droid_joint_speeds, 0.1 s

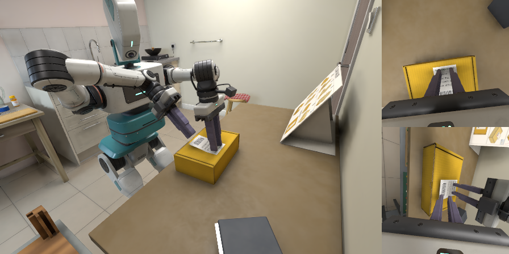R joints 123 26 -105 132 -113 79 15, 454 -56 122, 70 7 -71, 70 7 71, 14. L joints 96 -1 -78 61 -99 100 67, 548 -27 88, 14 1 -99, 12 -99 0, 26. Torso joints 217. Camera 849 -502 451, -59 67 -45, 78 63 -7

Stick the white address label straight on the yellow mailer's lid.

[0.14, 0.44, -0.12, 0.21, 0.10, 0.12, 0.04, 0.89, 0.04, 0.05, 0.04, 0.15, 0.04, 0.06, 0.10, 0.79, 0.007]
